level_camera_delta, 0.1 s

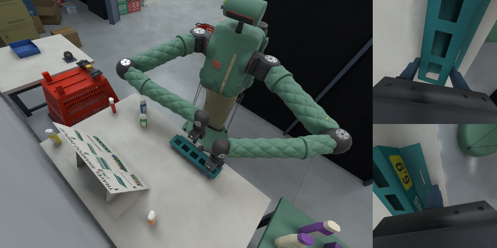R 159 863 590, 0 100 0, 65 0 76, 0. L 235 848 412, 0 100 0, 66 0 76, 71. Base. Camera 891, 10 76 64, 99 -12 0

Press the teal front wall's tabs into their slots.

R498505500 L500501500500500500499 B500500500
